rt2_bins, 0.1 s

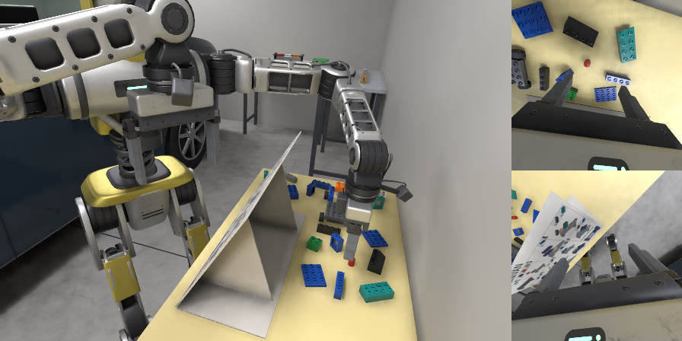R 340 -35 321, 0 0 -100, 0 -100 0, 110. L 464 298 92, -1 0 -100, 56 -83 -1, 84. Base. Camera 751 -198 532, -71 54 -45, 60 80 3

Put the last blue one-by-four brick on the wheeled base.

0 128 128 128 128 128 128 0 134 118 120 128 128 127 59 128 128 128
